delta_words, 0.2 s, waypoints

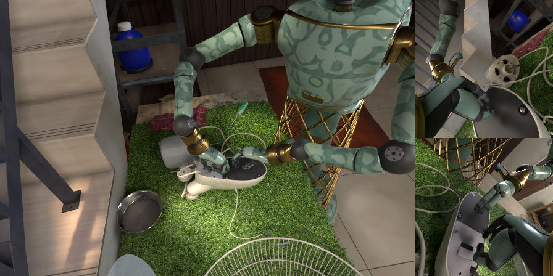R -40 627 474, -16 99 -2, 95 15 -26, 5, tips 14 26 91, 15 53 91, 6 36 60. L 46 638 504, -44 89 8, 86 45 -26, 9, tips 13 -29 104, 17 -50 105, 3 -50 105. Camera 740, -7 71 71, 100 10 0

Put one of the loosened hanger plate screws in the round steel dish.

R left 2 up 3 away 13 tipnear 2 cw 11 open 1t500500500i500501500m500500502 L left 1 down 5 tipaway 0 open 10t500510502i500500500m500500500
